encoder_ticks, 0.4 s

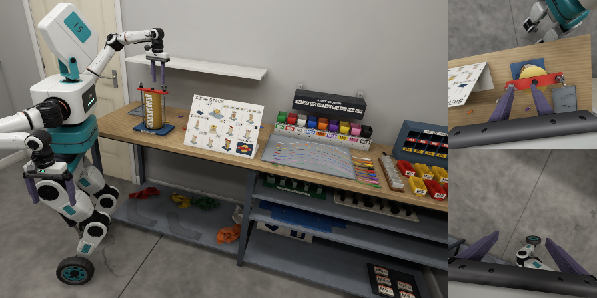R joints 93 137 -87 131 -88 95 -89, 131 -521 37, 0 0 -100, -99 13 0, 128. L joints 147 27 -129 71 -42 102 95, 470 226 323, -1 0 -100, -90 44 1, 46. Torso joints 313. Base. Camera 623 -1436 750, 14 88 -46, 99 -12 7
3104,3607,1059,3534,1042,3132,1035,128,3721,2350,577,2855,1572,3203,3130,46,313,0,0,2048

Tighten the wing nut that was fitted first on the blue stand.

3104,3608,1058,3533,1042,3132,1034,128,3688,2296,565,2773,1584,3206,3620,46,314,0,0,2048
